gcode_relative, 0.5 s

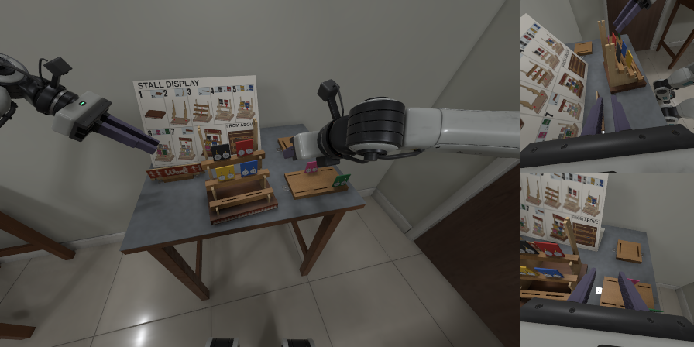R 543 -100 954, 70 19 -68, 26 -97 0, 53. L 544 301 972, 15 -69 -70, -98 -22 0, 20. Base. Head 1 44. Camera 152 1 1247, 72 1 -69, 1 -100 0

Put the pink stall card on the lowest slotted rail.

T1 G91 G1 X40.8 Y-71.1 Z-45.4 A0.5 B-1.2 C-2.0 S52.9
